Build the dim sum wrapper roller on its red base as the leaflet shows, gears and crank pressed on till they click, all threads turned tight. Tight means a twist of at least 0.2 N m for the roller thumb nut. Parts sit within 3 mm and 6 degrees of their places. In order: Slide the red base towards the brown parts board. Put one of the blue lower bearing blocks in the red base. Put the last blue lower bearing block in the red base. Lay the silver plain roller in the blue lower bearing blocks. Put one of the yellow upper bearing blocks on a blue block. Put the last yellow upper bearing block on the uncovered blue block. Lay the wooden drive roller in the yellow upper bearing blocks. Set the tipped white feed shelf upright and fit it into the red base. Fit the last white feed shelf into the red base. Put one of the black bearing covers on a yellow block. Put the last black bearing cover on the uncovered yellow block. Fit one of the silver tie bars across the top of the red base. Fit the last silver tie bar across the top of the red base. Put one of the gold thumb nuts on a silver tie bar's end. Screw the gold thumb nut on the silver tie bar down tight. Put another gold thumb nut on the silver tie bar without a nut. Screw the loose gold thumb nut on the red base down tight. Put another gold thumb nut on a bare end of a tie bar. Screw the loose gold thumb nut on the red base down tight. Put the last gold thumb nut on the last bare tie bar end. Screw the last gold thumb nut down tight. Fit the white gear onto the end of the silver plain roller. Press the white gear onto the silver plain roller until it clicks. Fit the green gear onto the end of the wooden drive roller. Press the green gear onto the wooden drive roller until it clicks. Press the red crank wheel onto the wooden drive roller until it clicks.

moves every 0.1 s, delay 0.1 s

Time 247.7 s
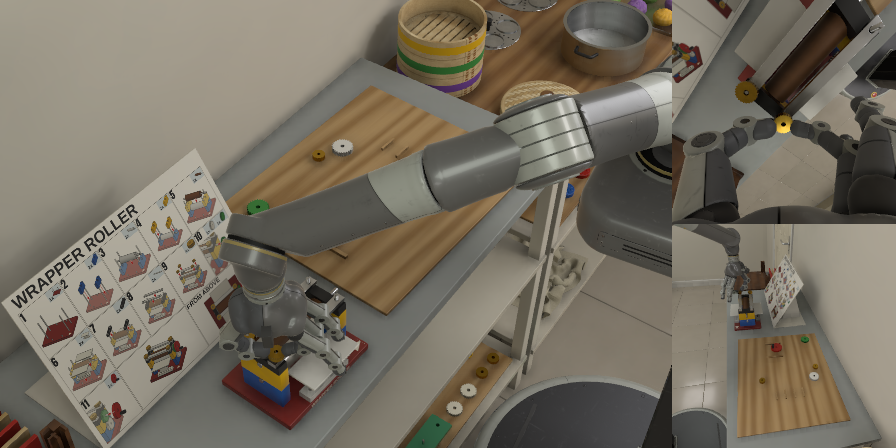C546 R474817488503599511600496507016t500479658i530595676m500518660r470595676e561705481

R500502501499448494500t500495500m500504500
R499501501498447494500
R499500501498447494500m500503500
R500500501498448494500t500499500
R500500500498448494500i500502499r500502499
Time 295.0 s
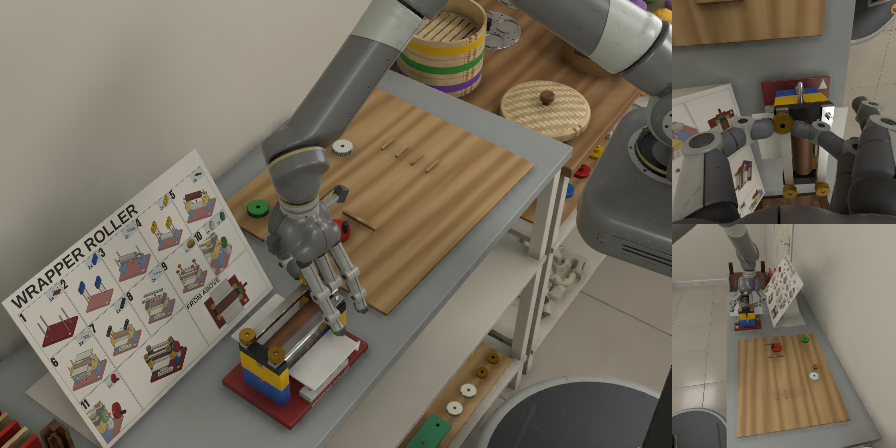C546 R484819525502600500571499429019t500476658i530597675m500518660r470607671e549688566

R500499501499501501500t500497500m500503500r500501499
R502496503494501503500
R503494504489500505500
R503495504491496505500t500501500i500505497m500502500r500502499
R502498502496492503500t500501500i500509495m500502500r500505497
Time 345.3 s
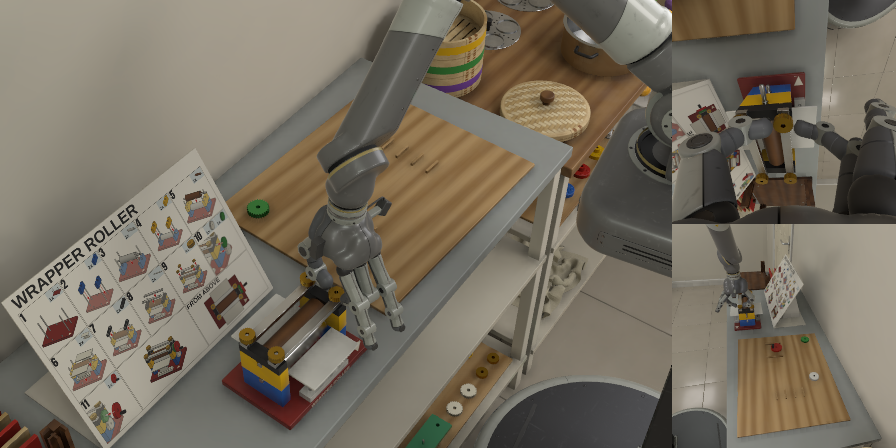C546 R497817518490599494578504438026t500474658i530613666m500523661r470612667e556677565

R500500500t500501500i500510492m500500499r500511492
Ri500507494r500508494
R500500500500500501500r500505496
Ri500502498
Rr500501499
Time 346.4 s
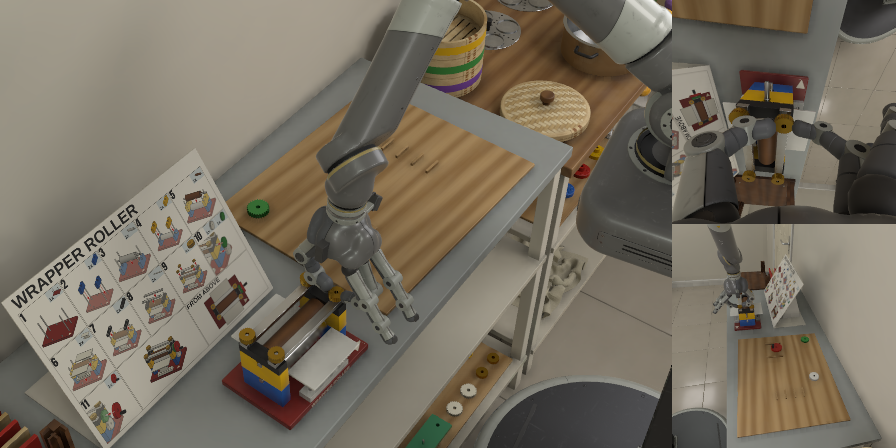C546 R497817518490599494581504441019t500478658i530624657m500520660r470623658e556677566

R500500500496544497500t500507496i500493506m500486493r500493506
R500500500495553496500i500493506r500492506
R499500500494554496500t500505498i500492506m500490496r500492506
R499500500494554497500i500492506m500491496
R499500500495554497500i500492506r500495503
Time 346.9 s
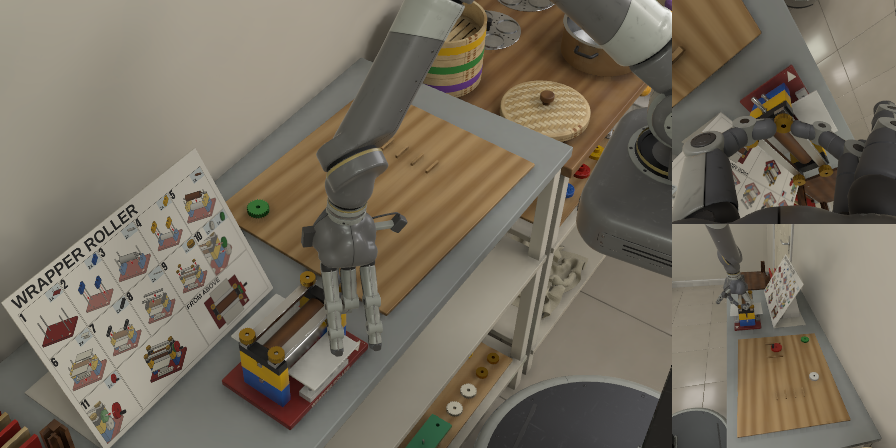C546 R497817517490599493517495402017t500478657i530617664m500519659r470614666e557674559

R499500500495554496500i500493505
R499501500494554496500t500506497m500489495r500496503
R499501500494554497500r500495503
R499501500495553497500
R499501500495553497500t500508497i500498501m500487494r500498501e502497484
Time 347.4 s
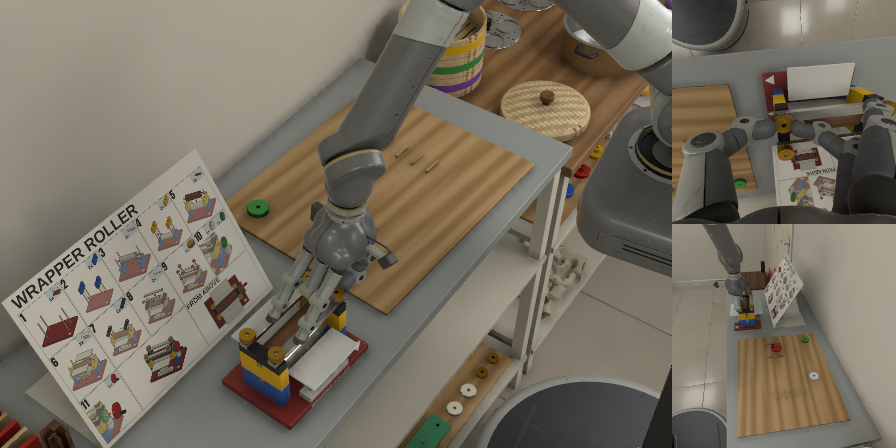C546 R497817518490599493424488436017t500478657i530608670m500518660r470608670e559671549

R499501500494554497500i500497502m500487493r500496502
R499501500494554497500i500496502r500495502
R499501500495554496500
R499501500495554496500i500497501r500495502
R499501500494553497500i500496502m500488494r500495502
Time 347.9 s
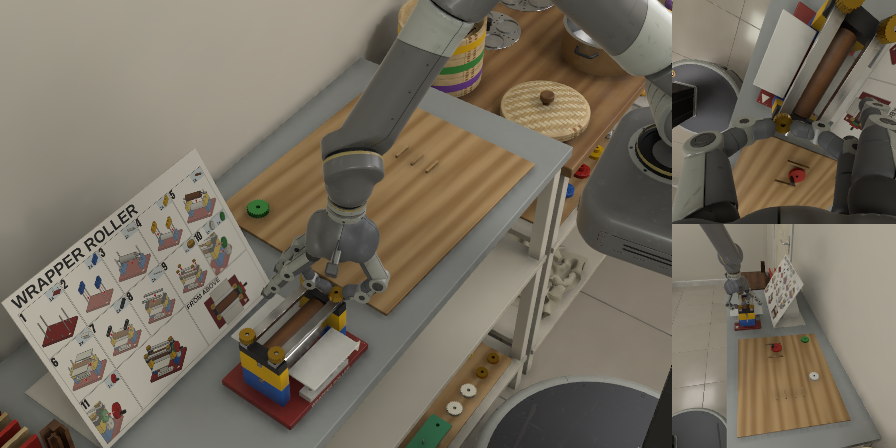C546 R497817518490599494410494544017t500478658i530603673m500518659r470600674e560669537

R500501500494553497500i500495502r500495502
R500501500495554496500i500495502
R500501499495554496500
R500502499495554497500t500509495i500496502
R500502499495554497500
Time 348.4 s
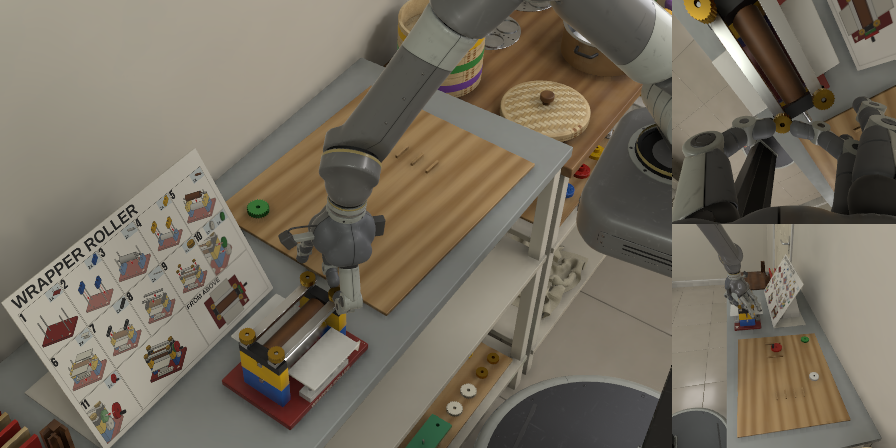C546 R497817518490599494481504598017t500478658i530597675m500517659r470595676e562669528

R499502499494554496500
R499502499494554496500
R499502499495554497500
R499502499495554497500
R499502499494554496500
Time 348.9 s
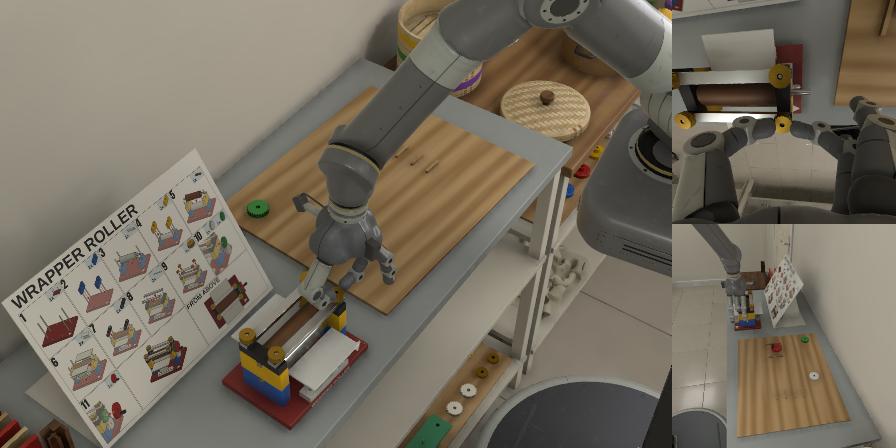C546 R497817518490599494581512557017t500478658i530595677m500518659r470595676e565671513

R499502499494553496500e502508479
R499502500495550497500
R499502500497531498500
R499502500499510499500
hold
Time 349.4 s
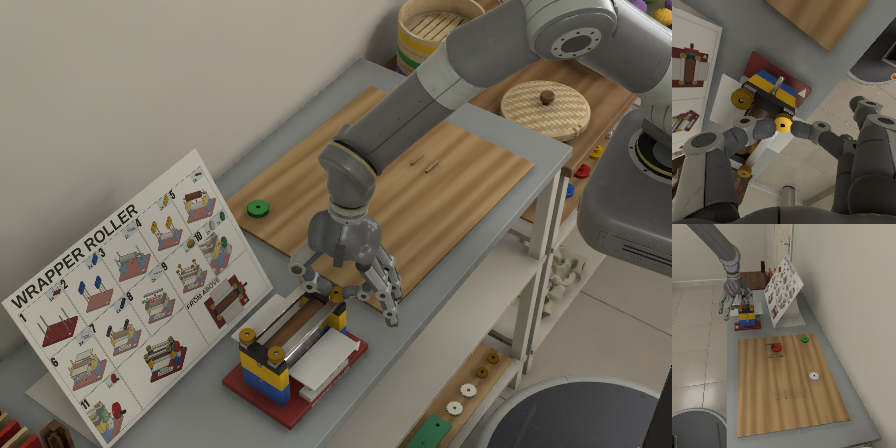C546 R497817518490599493598509482017t500478658i530594677m500518659r470595676e566674505

hold
R499502500501497500500t500504498m500494498
R499502500501492500500t500499500m500499500
R499502501503475502500t500498500m500501500
R499502501505456503500t500497500m500503500
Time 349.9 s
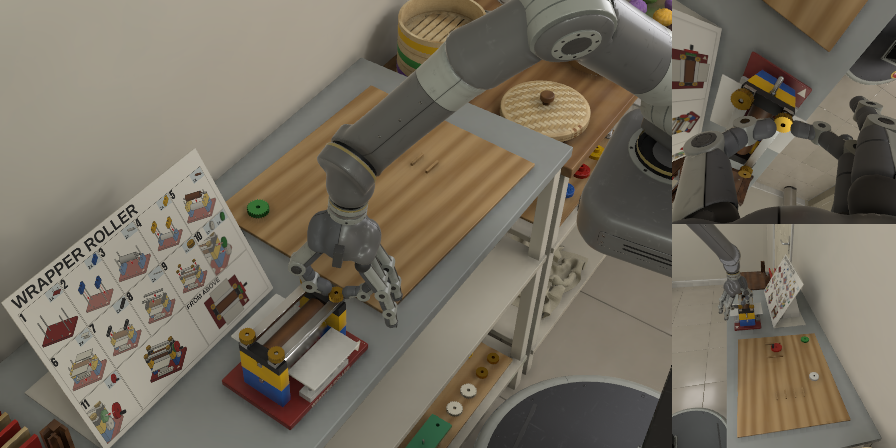C546 R497817517490599494598509485017t500478658i530594677m500518659r470595676e566674505

R500501502505448503500t500496500m500503500
R500501502505446503500i500502499r500502499
R500501501505447503500
R500500500505448503500i500512494r500512494
R500500500505448503500i500517491r500519490
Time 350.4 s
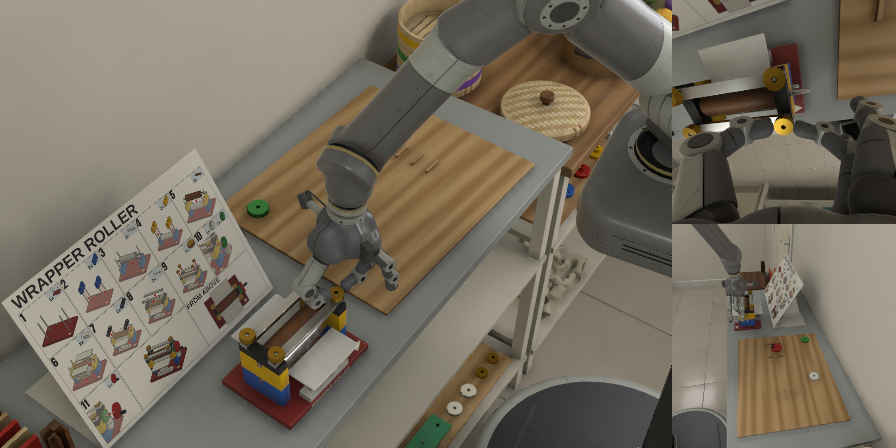C546 R497818518490599494571512570024t500475658i530595676m500522659r470596675e564671516

R500500501505448503500i500522486m500501501r500520488
R500500500505448503500r500517488
R500499500505448504500i500511491r500511491
R500499500505448504500i500508493r500508494e496499524
R500500500505448503500t500501500r500505496
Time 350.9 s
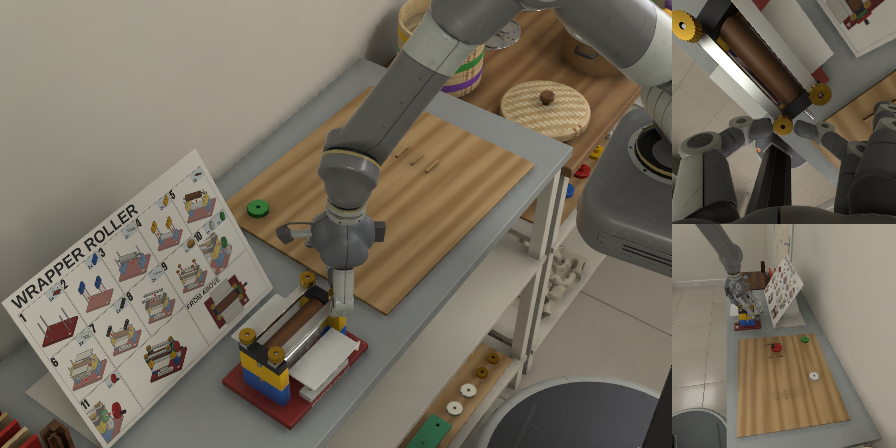C546 R496817518489599494478504598025t500474658i530619662m500523660r470620661e562669527

R499500500505449503500i500504497
R500500500505449503500
R500500500505449503500
R500500500505448503500
R500500500505448503500
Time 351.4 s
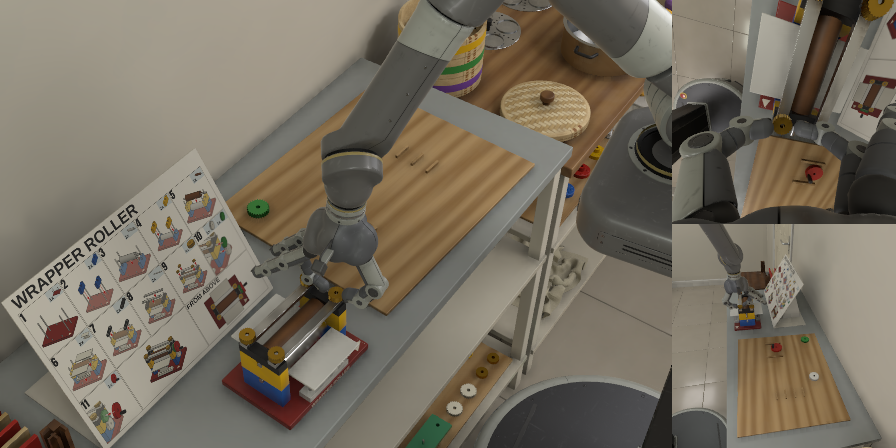C546 R496817518490599494406492534024t500475658i530625657m500523660r470625657e560669539

R500500500505449503500
R501500499505449503500
R500500500505449503500
R500500500505448503500
R501500500505448504500
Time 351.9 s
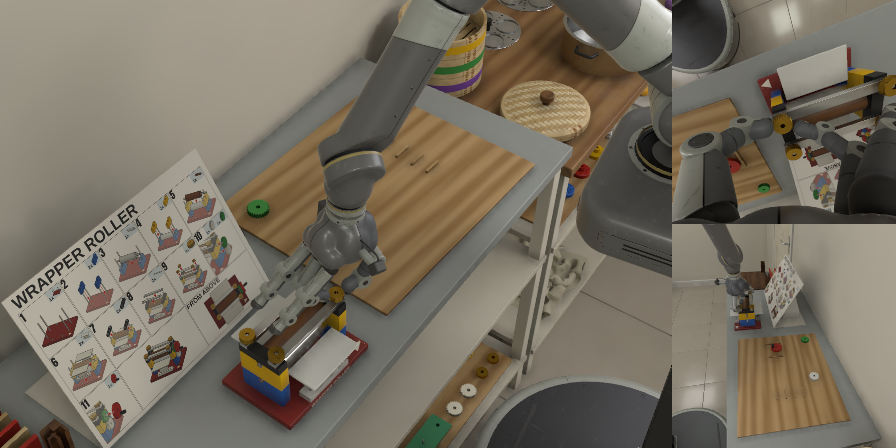C546 R496817517490599494421488440024t500475658i530625657m500523660r470625657e558671549

R501500500505449504500
R501500500506449503500
R500500500506448503500
R500500500505448503500
R501500501505449503500
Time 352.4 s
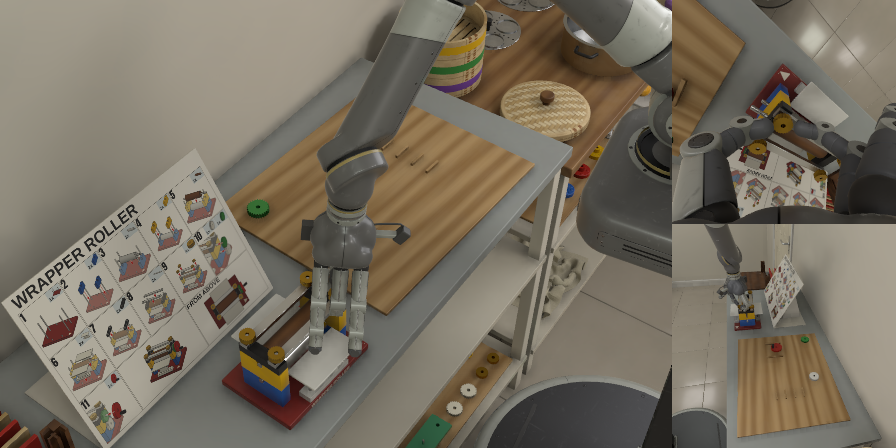C546 R497817517490599494519496402024t500475658i530625657m500523660r470625657e557675560

R501500501505449503500
R500500500505448503500
R500500500505452503500
R500501500503471502500
R500500500501490501500
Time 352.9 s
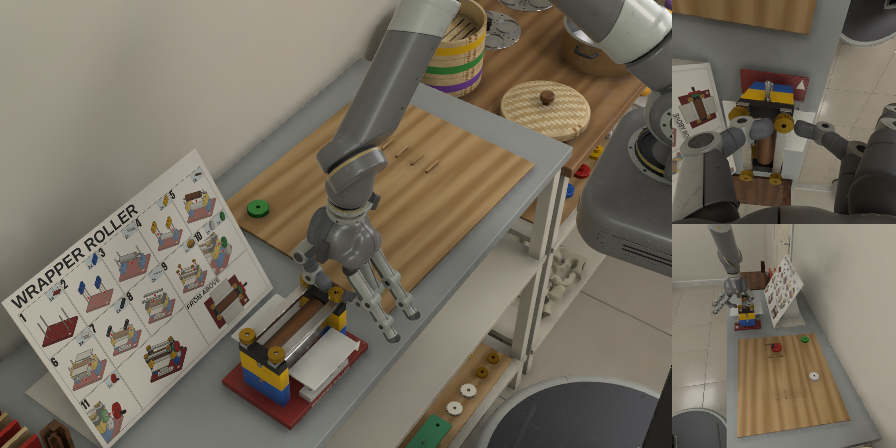C546 R497817518490599494587506452024t500475658i530625657m500523660r470625657e556678567

hold
hold
R501500499500502500500t500504500m500496500
R501500498t500505500m500495500
R501500498499502500500m500495500
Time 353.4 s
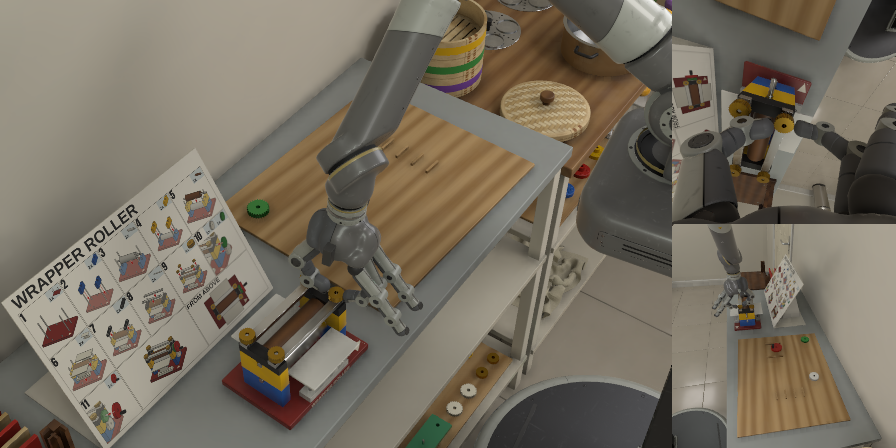C546 R497817517490599494591507459023t500475658i530625657m500522660r470625657e556678568

R501500500499506499500t500499500m500498500
R501501500498524498500t500502498i500499501m500495497r500498502
R501501500496542497500i500497503r500495504
R500500499495550497500t500503499i500495504r500494505
R500500500494553497500i500495504m500497499
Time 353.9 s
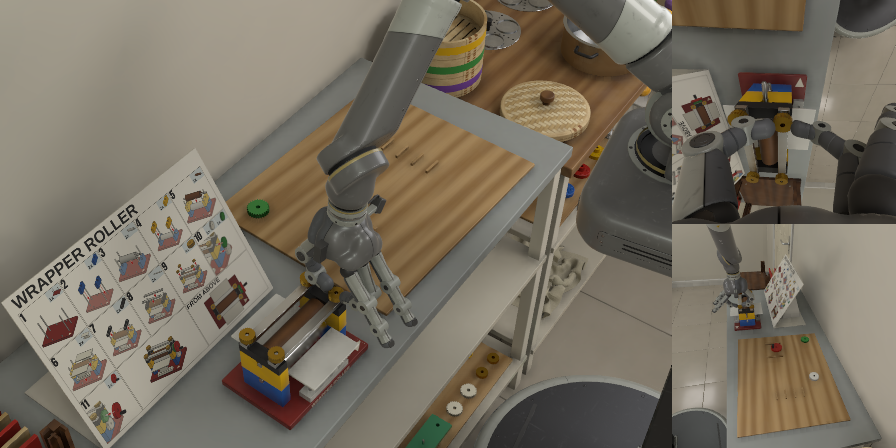C546 R497817517490599494564502423018t500477657i530623658m500518659r470622660e557676563

R500500500494554497500r500495504
R501501500495554496500i500495504r500495504
R501501499495553496500t500503499i500495504
R501501499494553496500i500495504r500497502
R501501499494553497500
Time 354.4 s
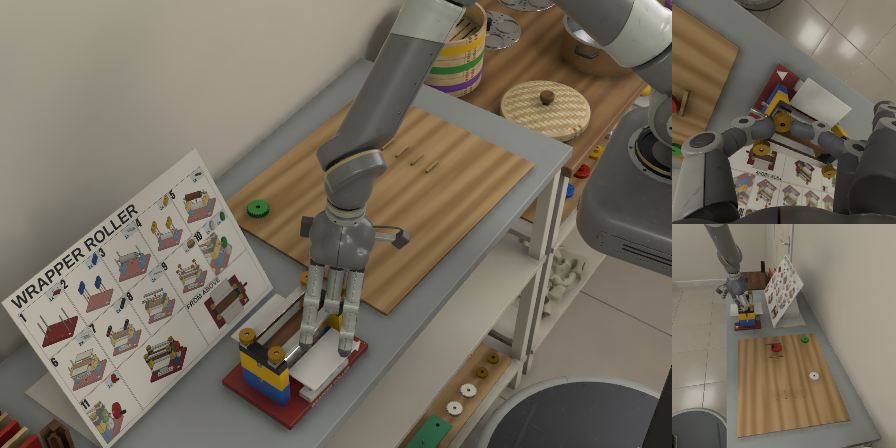C546 R497817517490599494478492403017t500477657i530617664m500518659r470615665e558673555

R501501499495554497500
R500501499495554497500
R500501498494553497500
R500501498494553497500
R500501499494553496500e501499484
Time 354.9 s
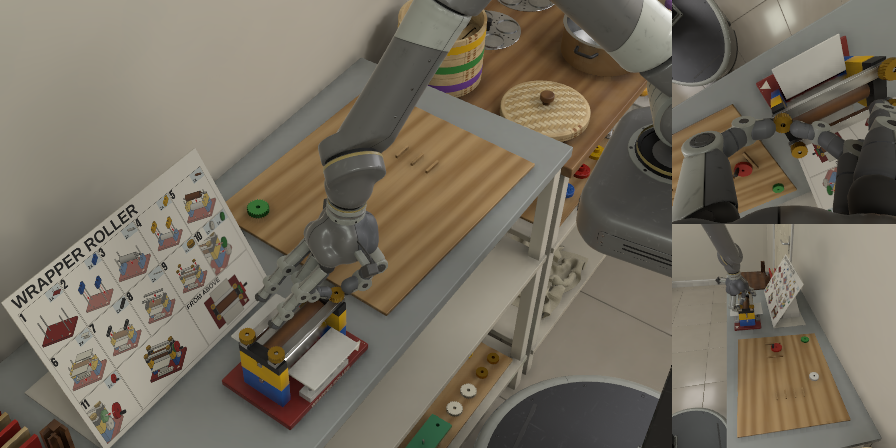C546 R497817518490599494405488470017t500477657i530614666m500518659r470614666e559670545

R500502499495553496500t500504499i500499500m500496499r500498501
R500502499495553497500t500505498i500498501m500494498r500496502
R501502499495554497500i500497502r500495503
R501502499494554496500i500495503m500493498r500495503
R501502499494553496500t500506497i500494504m500492497r500496503
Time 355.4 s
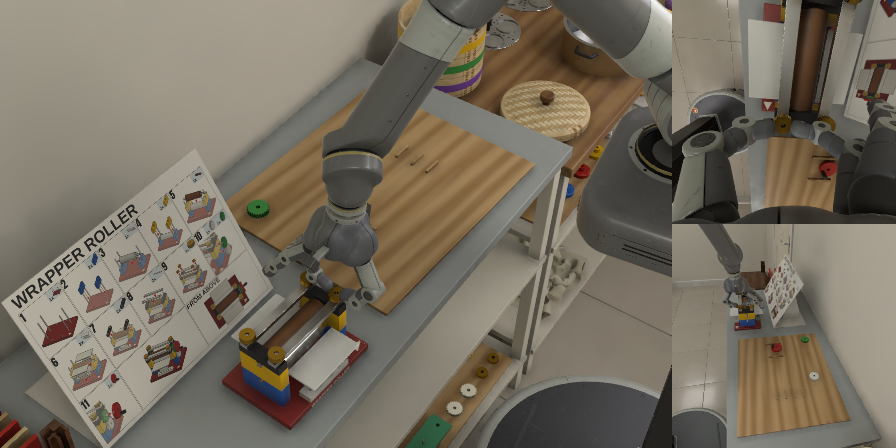C546 R497817518490599494425496566017t500478657i530612667m500518659r470610668e561669534

R501502499495553496500i500494504m500491497r500495503
R501502498495554496500t500507497i500494503m500490497r500495503
R501502498495554497500t500507496i500495503r500495503
R501502498495553497500t500508496i500495502m500489497r500495503e503503482
R501503498494553497500t500508495i500495502m500488496r500495503
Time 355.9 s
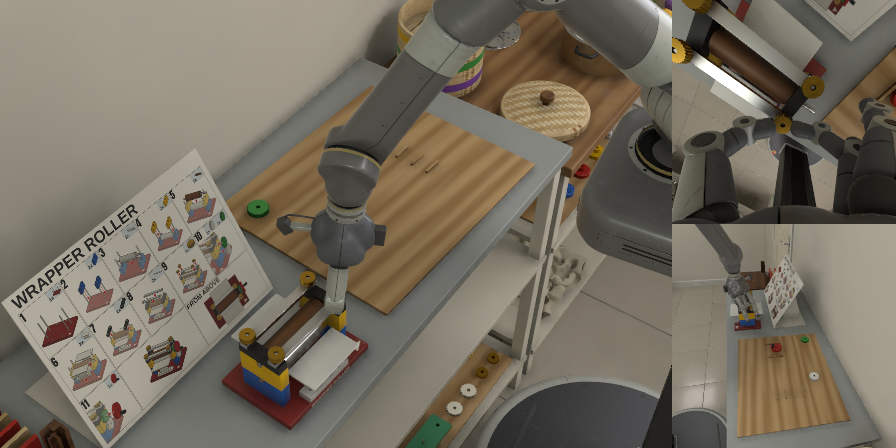C546 R497817518490599494518508598017t500478658i530603672m500518659r470604672e563669523

R501503498494553496500t500509495i500495503r500495503
R501502497494553496500i500495502r500495502
R500502497495553497500
R500502497495554497500
R500502497494554497500i500499501r500499501
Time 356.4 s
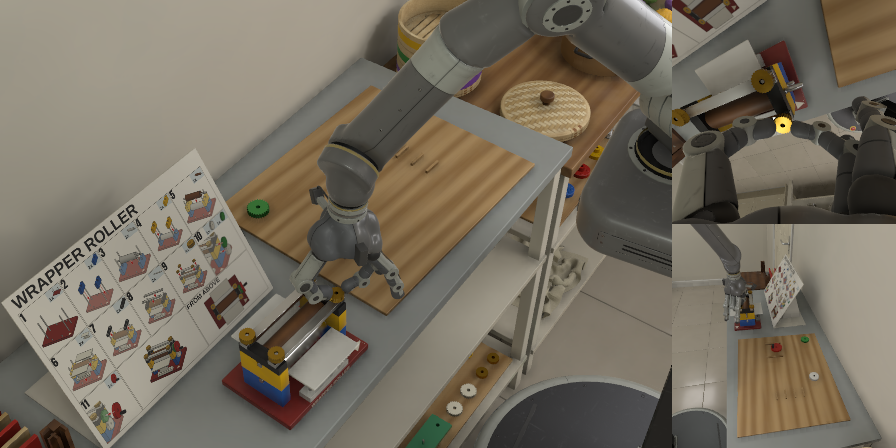C546 R497817518490599494596512525017t500478658i530596675m500518659r470596676e566672509

R500502497494551497500
R499502497497532498500
R499502497499511499500
hold
hold
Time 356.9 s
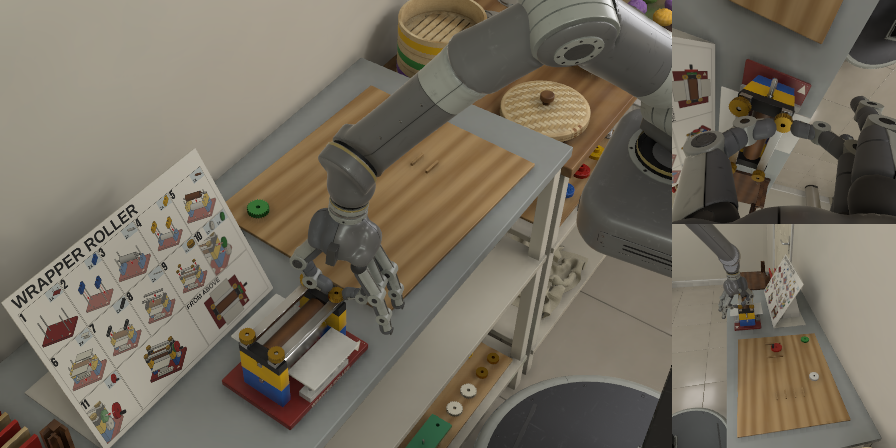C546 R497817518490599494593508465017t500478658i530595676m500518660r470595676e567674503

R500502497500498500500t500505497m500493497
R500502498501492500500t500501500m500499500
R500502498503474501500t500499500m500501500
R500502498505455503500t500497500m500503500
R500502500505447503500t500496500m500504501
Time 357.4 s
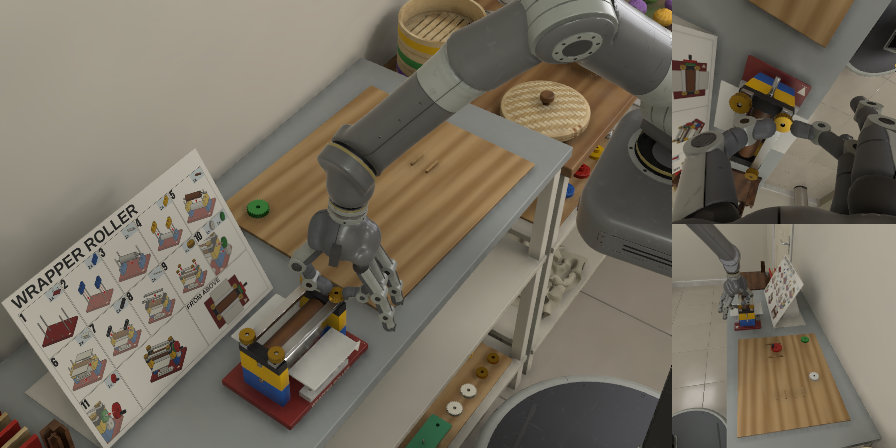C546 R497817517490599494598509482017t500478658i530595676m500518659r470595676e567674505

R500501501505445503500
R499500501505446504500i500502499m500502500r500502499
R500500500505446504500i500515492r500515491
R500500500505447503500i500516491m500501500r500516491
R499499501505447503500i500516490r500516490
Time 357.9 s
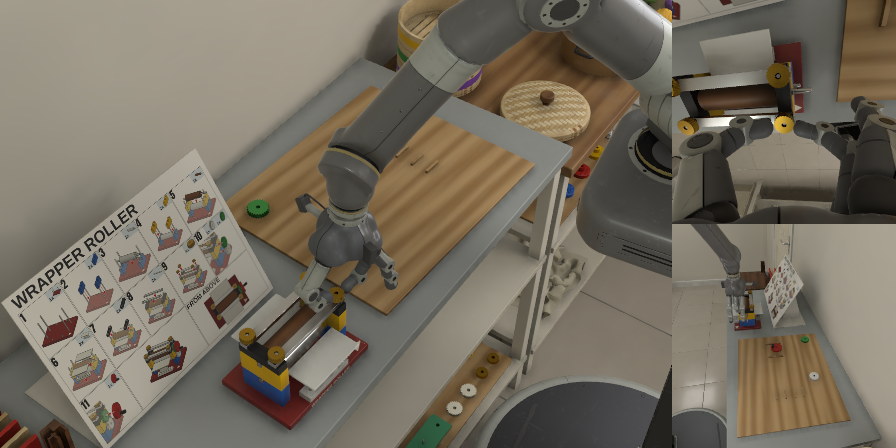C546 R497818517490599494565512575024t500474658i530598675m500522660r470598675e564670517

R499499500505447503500i500513491r500512492
R500500500505447504500r500509494e495498524
R500500500505447504500t500501500i500508494r500508494
R499500500505447503500
R499500500505447503500i500504497r500503497
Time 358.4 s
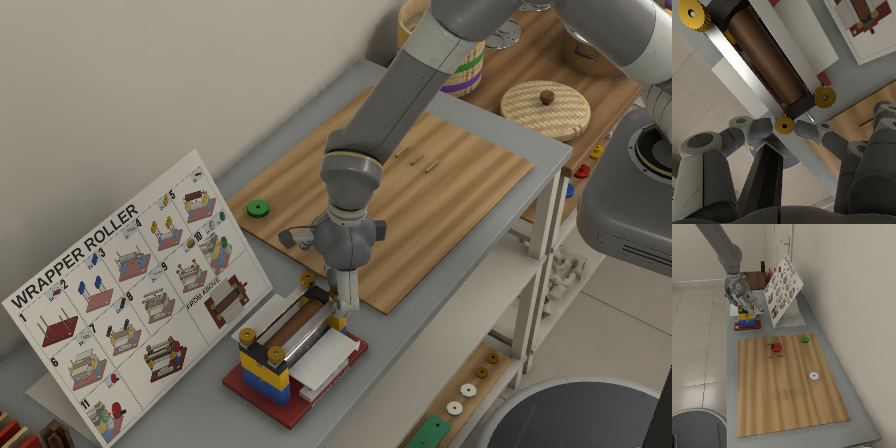C546 R497818517489599494469503595025t500474658i530618662m500523660r470619662e562669529

R500500500505447503500i500504497r500504497
R500500500506447503500
R500500500505447504500i500502498r500503498
R500500500505447503500
R500500500505447503500
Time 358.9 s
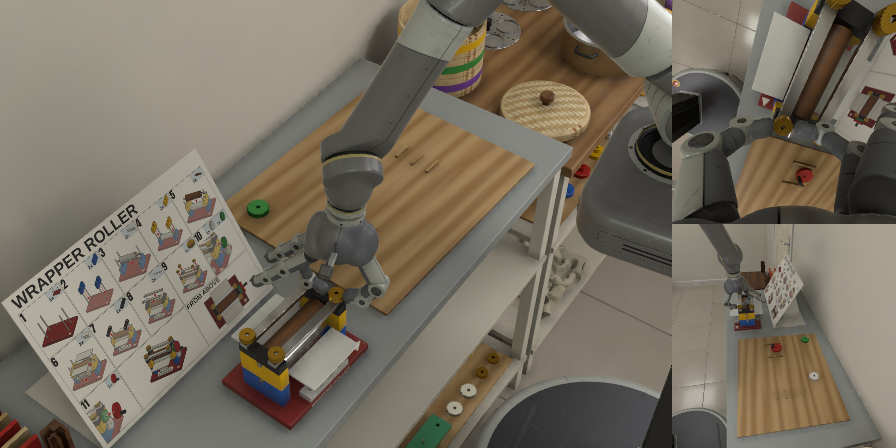C546 R497818517490599494403491523025t500475658i530624658m500523660r470624658e560669539

R500500500505447503500i500503497r500501499
R501500500505447503500
R501500500505447504500
R500500500505448504500
R500500499506448503500
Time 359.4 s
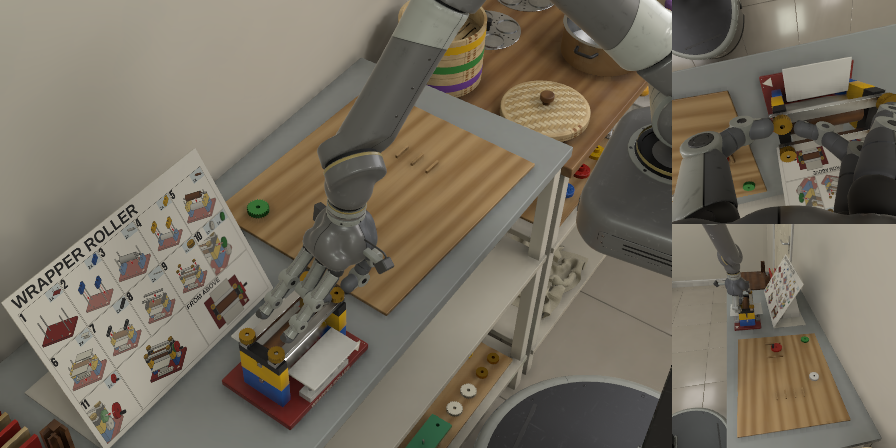C546 R497818517490599493432488428025t500475658i530622660m500523660r470623658e558671550

R500500499506447503500
R501500500505447503500
R501500500505447503500
R500500500505447504500
R500501500505447504500
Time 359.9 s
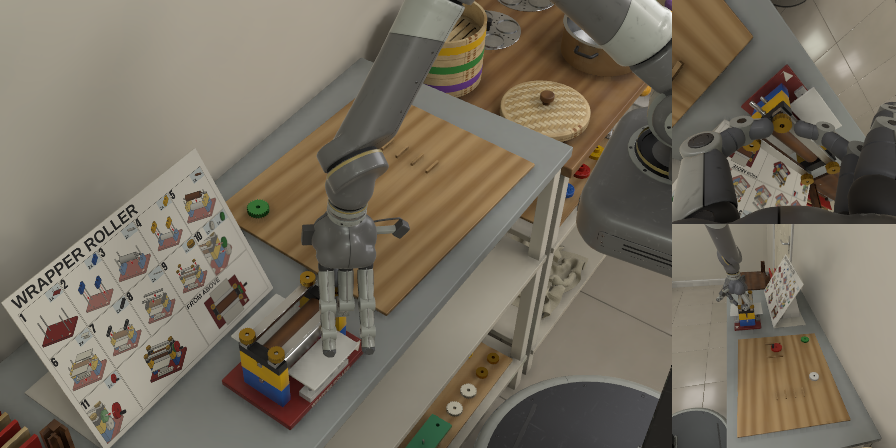C546 R497817517490599494526496403025t500475658i530622659m500523660r470623658e557675560

R501500500506448503500
R501500500505451503500
R500500500503469502500
R500500501501489501500
hold
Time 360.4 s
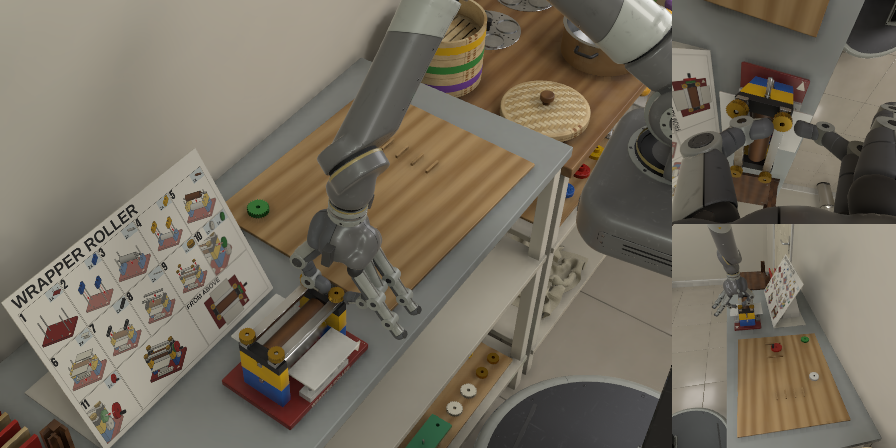C546 R497818517490599494591507458025t500475658i530622659m500523660r470623658e556678568

hold
R500500500500502500500t500503500i500503497m500497500
Rt500505500m500495500
R500500500500502499500
R501500500499506499500t500499500i500503497m500495500
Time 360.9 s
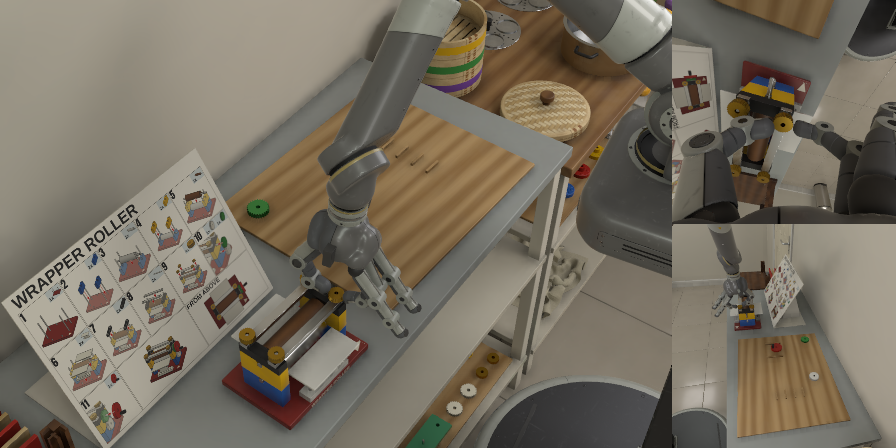C546 R497818517489599494591507459021t500476658i530622660m500521660r470623658e556678567

R501500500497524499500t500501499m500497499r500501499
R501500500496542498500t500502498i500501499m500496497r500499501
R500500500495550496500t500504498i500499500m500496497r500497502e501495487
R500501499494553496500i500499501m500496498r500497503
R500501500495554496500t500504499i500499500r500497502
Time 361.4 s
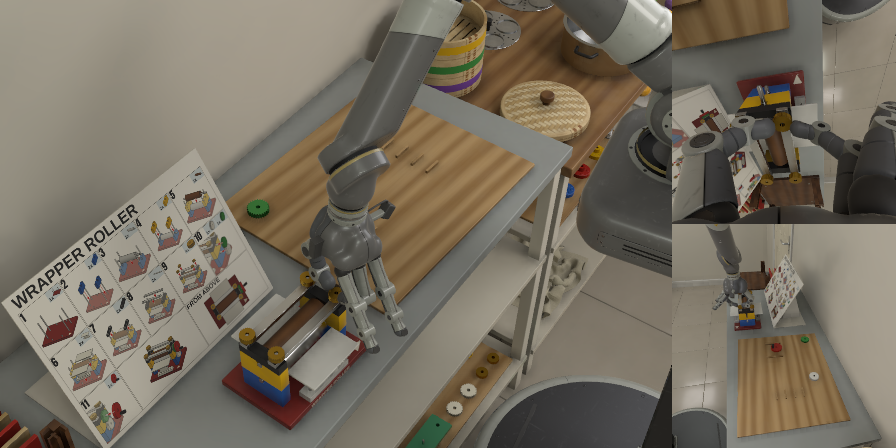C546 R497817517490599494556500417017t500477658i530620662m500517659r470622660e557676563

R501501499495553496500i500501499r500495504
R501501499494553497500r500496503
R501501499494553497500i500496503m500497499r500495504
R501502499495553496500
R500502498495553496500t500504499i500495504m500495498r500496503
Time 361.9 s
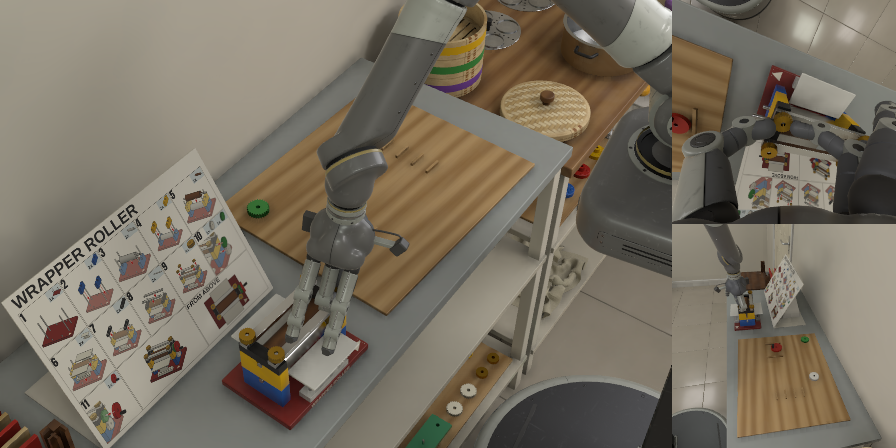C546 R497817518490599493458490410017t500478657i530618663m500518659r470616664e558672554

R500501498494554497500i500495503m500494498r500497502
R500501498494554497500t500505498i500495503m500493497r500497502
R500502498495553497500m500492496r500496502
R500502498495553497500t500506498i500494504r500495503
R500502498494553497500i500494504m500491496r500494503
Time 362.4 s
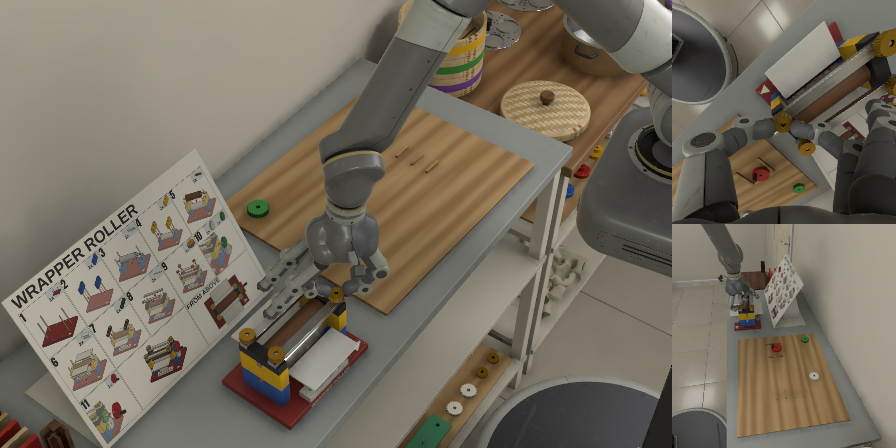C546 R497817518490599494401490501017t500478657i530610668m500518659r470610668e560670541

R500502498494553497500t500507497i500493504m500490495r500493504
R500502498495553496500i500495503r500493504e501500482
R500502498495553496500i500495502m500489495r500493504
R500502498495553497500t500508496i500495503m500488495r500494503
R500502498495553497500i500495502r500495503
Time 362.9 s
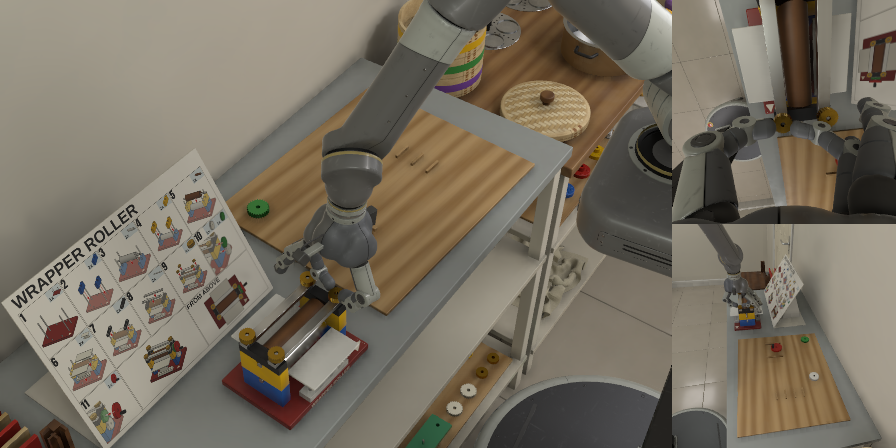C546 R497817518490599494440499580017t500478658i530602673m500518659r470602673e561669533

R500502498494553496500i500495502r500496502
R500502498494553496500
R500502498495553497500
R500502497495554497500
R500502497494554497500
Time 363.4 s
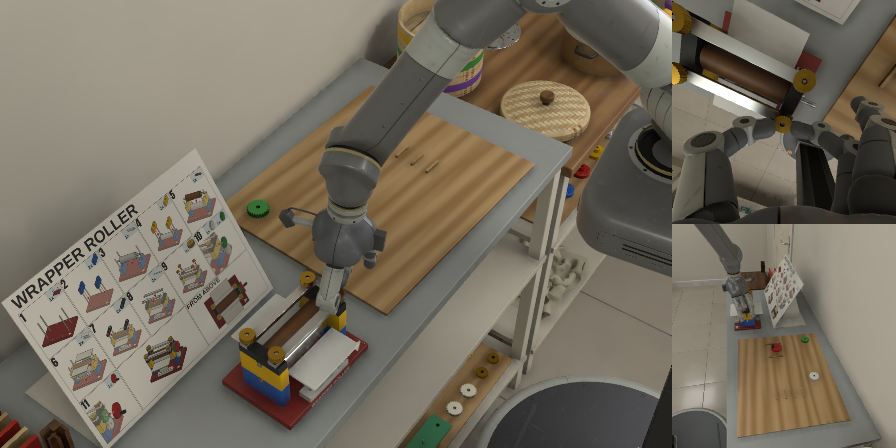C546 R497817518490599494537510592016t500478658i530595676m500518658r470596676e563669522

R500502497494553496500i500499501m500489496r500499500
R499502497494553496500
R499502498495553497500
R499502498495553497500e504508477
R499502498495551497500
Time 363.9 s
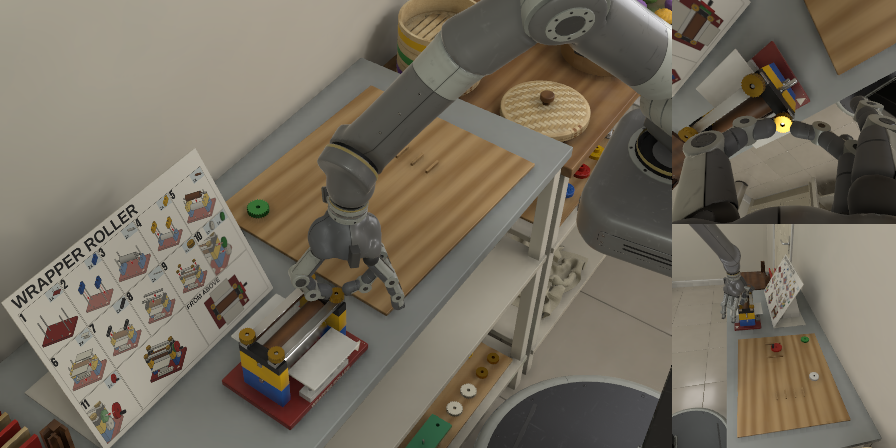C546 R497817518490599494599511505016t500478658i530595676m500518658r470595676e566673507

R499502498497533498500
R500502498499511499500
hold
hold
R500502498500498500500t500505498m500494498
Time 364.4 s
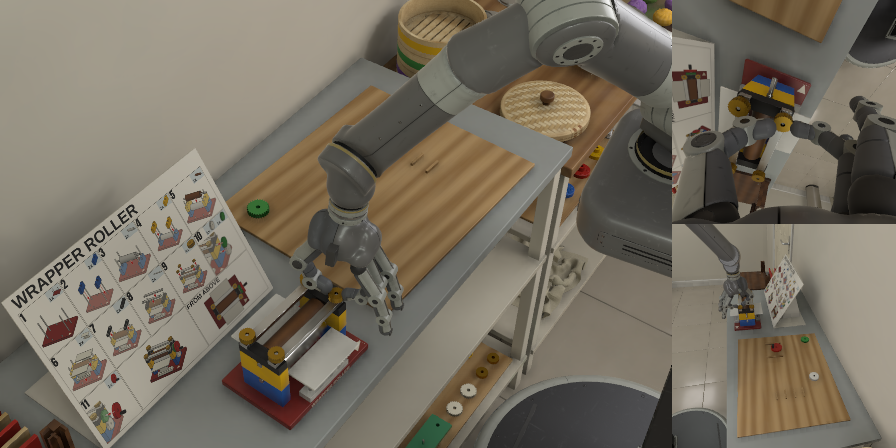C546 R497817517490599494593508465016t500478658i530594677m500518659r470595676e567674503

R500502499501492500500t500501500m500499500
R500502499503474501500t500498500m500501500
R500502499504455503500t500497500m500503500
R500502500505446503500t500496500m500504500
R500501501505445503500
